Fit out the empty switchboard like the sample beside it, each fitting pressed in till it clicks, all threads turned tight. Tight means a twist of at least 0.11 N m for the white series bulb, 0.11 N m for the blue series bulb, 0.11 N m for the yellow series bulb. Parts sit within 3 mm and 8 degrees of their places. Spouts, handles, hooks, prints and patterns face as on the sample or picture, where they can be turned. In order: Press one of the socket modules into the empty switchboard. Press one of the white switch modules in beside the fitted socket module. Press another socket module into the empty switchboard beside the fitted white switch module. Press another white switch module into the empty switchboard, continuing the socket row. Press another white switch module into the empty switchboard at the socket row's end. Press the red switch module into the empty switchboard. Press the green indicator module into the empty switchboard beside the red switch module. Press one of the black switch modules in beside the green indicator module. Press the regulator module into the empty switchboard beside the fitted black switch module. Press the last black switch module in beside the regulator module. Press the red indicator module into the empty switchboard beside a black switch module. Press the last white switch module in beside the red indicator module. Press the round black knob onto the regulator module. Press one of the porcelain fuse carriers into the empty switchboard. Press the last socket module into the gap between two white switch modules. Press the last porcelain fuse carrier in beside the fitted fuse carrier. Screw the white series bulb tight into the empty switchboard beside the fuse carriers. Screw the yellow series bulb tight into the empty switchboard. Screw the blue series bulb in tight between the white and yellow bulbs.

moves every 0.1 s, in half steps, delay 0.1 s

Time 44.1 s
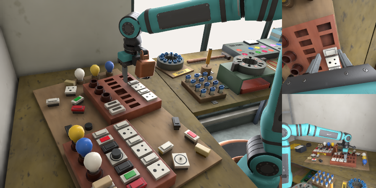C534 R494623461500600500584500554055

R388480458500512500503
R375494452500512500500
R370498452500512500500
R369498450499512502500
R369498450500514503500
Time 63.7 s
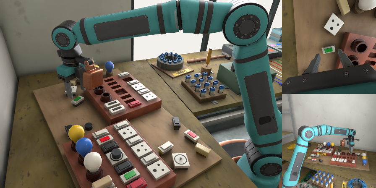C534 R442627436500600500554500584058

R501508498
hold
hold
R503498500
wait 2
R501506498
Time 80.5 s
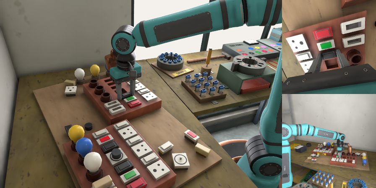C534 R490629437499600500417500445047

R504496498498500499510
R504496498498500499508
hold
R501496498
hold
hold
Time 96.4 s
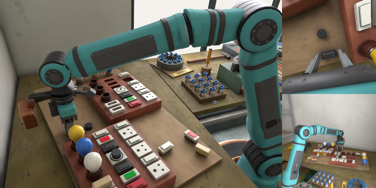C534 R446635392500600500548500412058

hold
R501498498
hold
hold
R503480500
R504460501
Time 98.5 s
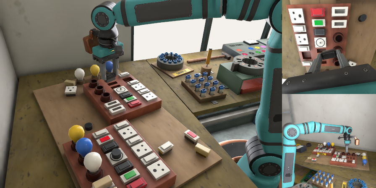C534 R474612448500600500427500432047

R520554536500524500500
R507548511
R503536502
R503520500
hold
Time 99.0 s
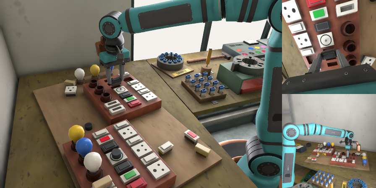C534 R478622455500600500417500444047

hold
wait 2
R502502497500502500500
R502506497
R504510498
R503510500502502501500
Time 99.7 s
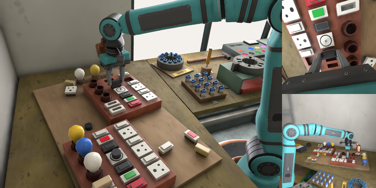C534 R478624454500600500417500445047

hold
hold
hold
R501512498
R501524498
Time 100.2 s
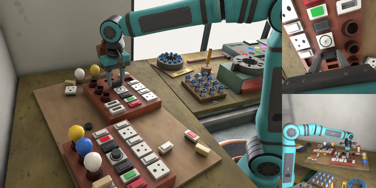C534 R478625455500600500416500445047

R503532500
R503534500
R503532500
R503534500
hold
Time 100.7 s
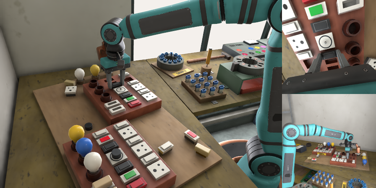C534 R478628455499600500416499445047

hold
R503512500
R503498500
R503496500
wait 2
R504496498500500497510
R504496498500500497508
hold
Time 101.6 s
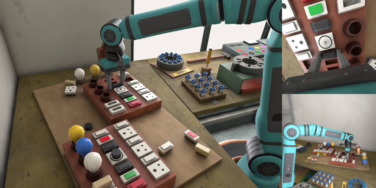C534 R478628455500600500416500445056

R501496498500500500500
hold
hold
R503480500
R505462497500502500500
R519446482500510500500
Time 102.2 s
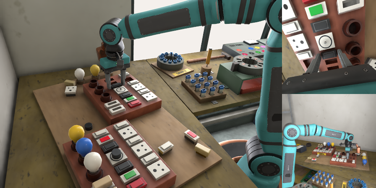C534 R478627455500600500416500445055

R538444464500522500500
R565458439502536501500
R587476421502550501503
R600494408500556500500
R604500403500560500500
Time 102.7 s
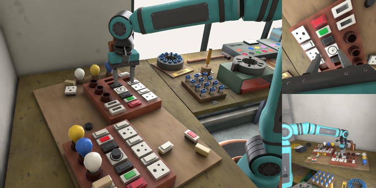C534 R489619444500600501406500466058

R604504403498560499500
R604504403498560499500
R604506403498560499500
R604506403500560500500
R605506402500560500500
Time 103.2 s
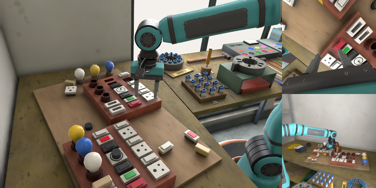C534 R511620424500600500401500511058

R605504405498560499500
R605504405498560499500
R604504403498560499500
R604508403498560499500
R600512408498558499500
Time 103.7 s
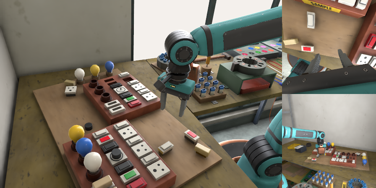C534 R534621403500600501416499554058

R582522425498546499500
R560528446497534500500
R532528469
R517524485498508499500
R507516495
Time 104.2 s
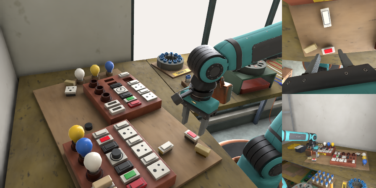C534 R548627390499600500434499575058

R503510500
hold
hold
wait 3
R502500501
hold
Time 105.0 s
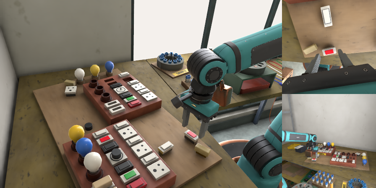C534 R548629390500600500434500575058

hold
hold
R502506501
R502516501
R502526501
R502528501
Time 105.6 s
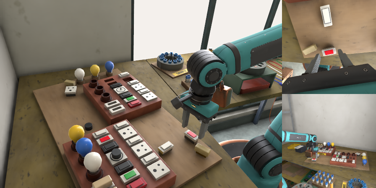C534 R548630390500600500434500575058

R502522501
R502514501
hold
hold
hold
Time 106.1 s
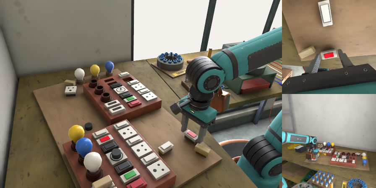C534 R548635390500600500434500575058

R500498500500500500478
hold
hold
R503498500
hold
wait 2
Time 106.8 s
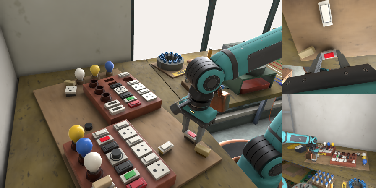C534 R548635390500600500434500575047

R502482501
R500462503500498500500
R486442514499492502500
R471434531500482500500
R443440557500468500500
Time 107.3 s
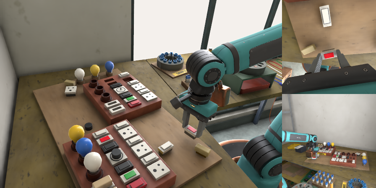C534 R546627392500600500431500572047

R421456578500456500500
R406470594502448501500
R399478599502444501500
R398480601502442501500
R400480602502442501500
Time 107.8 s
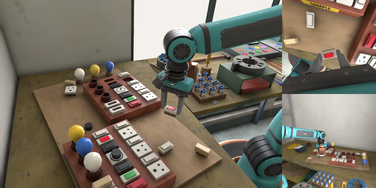C534 R529620408501600499411501546047

R400480602502444501500
R400480602502444501500
R398482601502444501500
R398482601502442501500
R399482599500442503500
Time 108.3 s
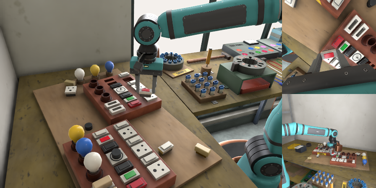C534 R504616432501600499400501501047

R399480599500442503500
R399480599500444503500
R399484599502444501500
R402500596502444501500
R408518588502448501500
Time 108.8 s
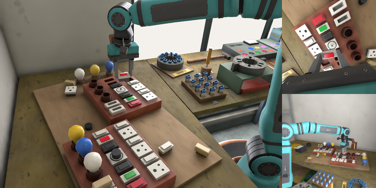C534 R482613453501600499409500459047

R435538563502464501500
R464550536502480501500
R489546511
R499534502
R501520498
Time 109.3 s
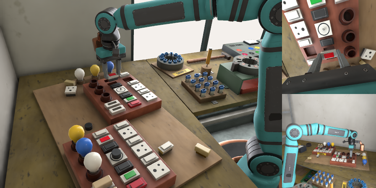C534 R473621462500600500417500445047

hold
R501502498
hold
hold
hold
hold
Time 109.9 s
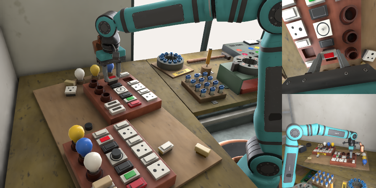C534 R473623462500600500417500445047

hold
R504496498
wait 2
R502500497
R502504497
R501508498
R501508498
R501506498
hold
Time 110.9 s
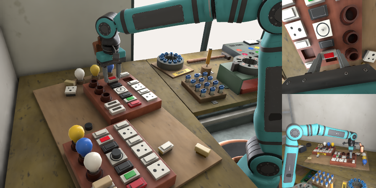C534 R473625461500600500417500445047

hold
hold
R504512498
R504524498
R502532497
R502532497
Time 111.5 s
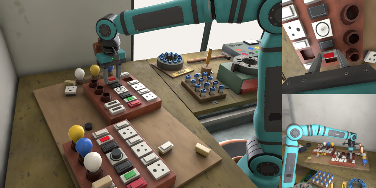C534 R473627462500600501417500445047

R502530497
R502528497
hold
hold
R502510497
R502498497
R502494497
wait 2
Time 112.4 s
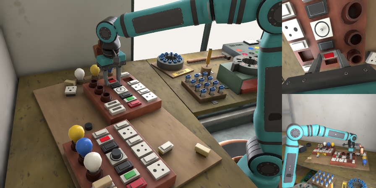C534 R473629462500600501417500445047

hold
R502494497498500499510
R502494497498500499508
hold
hold
hold
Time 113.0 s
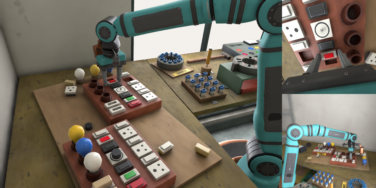C534 R473628461500600500417500445055

hold
R503480500
R505462494
R518450471502498501500
R536452442
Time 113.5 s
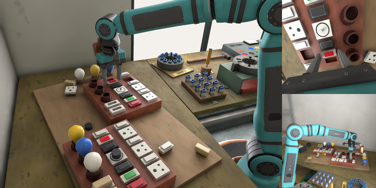C534 R473625461500600500417500445055

R555466411500496500500
R568482391500496500503
R574494380
R576500377499496502500
R576502377
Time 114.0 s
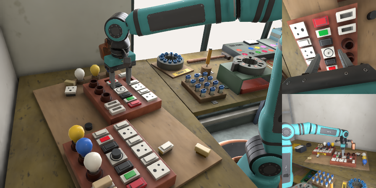C534 R486620441500600501418500442058

R576502377498496499500
R575502376498496499500
R575502376
R576502377500496500500
R576504377
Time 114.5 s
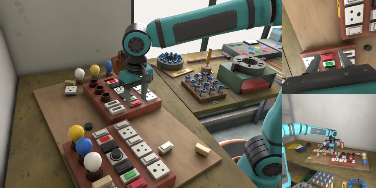C534 R502621414500600500420500440058

R576504377498496499500
R575504376497496500500
R576504377497496500500
R574508380497496500500
R561518400
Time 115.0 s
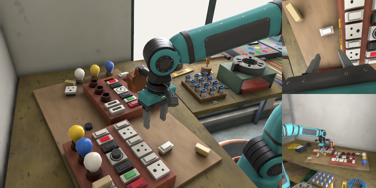C534 R518622388500600501421500438058

R544526428498498499500
R525528459
R513524480
R505518494
hold
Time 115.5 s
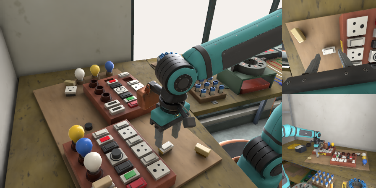C534 R525627376500600500422500437058

R500504500
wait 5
R502498501
hold
hold
R503506502
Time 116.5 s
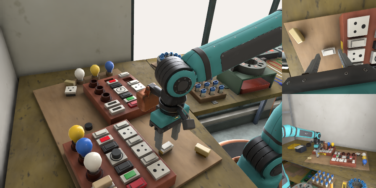C534 R525629376500600500422500437058

R502516504
R502526504
R502528501
R502524501
R502514501
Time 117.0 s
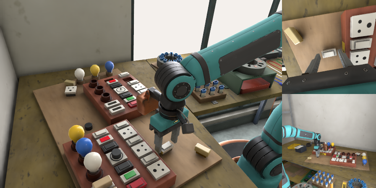C534 R525633376500600500422500437058

R502506501
hold
hold
R503498500500500500478
hold
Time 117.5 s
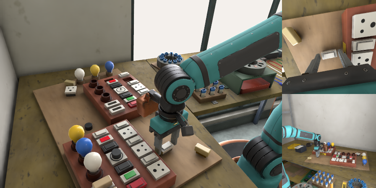C534 R525635376500600500422500437058

hold
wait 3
R502480501
R499462504
R492442517
R480434535
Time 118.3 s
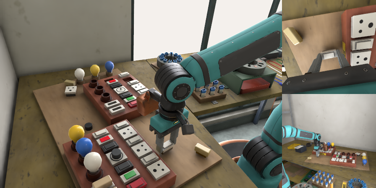C534 R525632376500600500422500437047

R462442564
R447456590500502500500
R436470607502504501500
R434478613502504501500
R433482615
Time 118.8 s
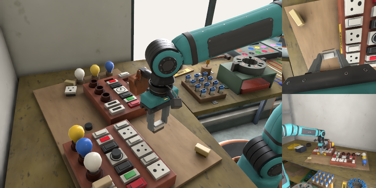C534 R515621393500600499421500438047

R434484616502504501500
R431484617
R433482615502504501500
R433482615
R433482615503504500500
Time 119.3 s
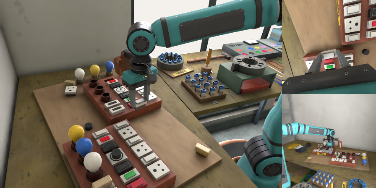C534 R502618415500600499420500440047

R433482615
R433484615
R433482615502502501500
R431482614502504501500
R431482614
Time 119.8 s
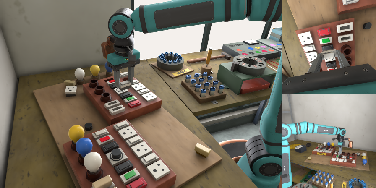C534 R485614442500600500419500442047

R432486612500504500500
R436502610
R442520600502504501500
R460540570502502501500
R478550538
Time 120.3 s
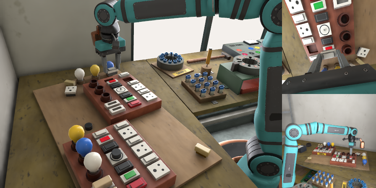C534 R472614463501600499417500444047

R493546512
R500532503
R501518498
R503510500
hold
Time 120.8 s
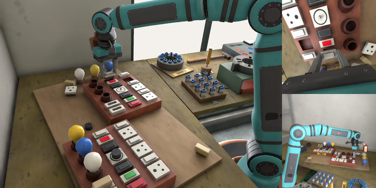C534 R469623468500600500417500444047

hold
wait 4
R502496497
hold
hold
R502496497
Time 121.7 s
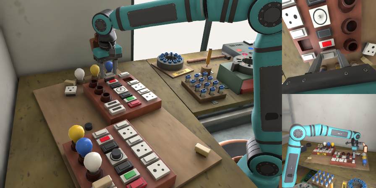C534 R469624468500600500417500444047

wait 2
R501500498
R500504500
R500508500
R500510500
hold
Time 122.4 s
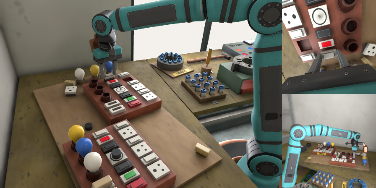C534 R469625468500600500417500444047

hold
R504498498
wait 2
R504510498
R501524498
R501532498
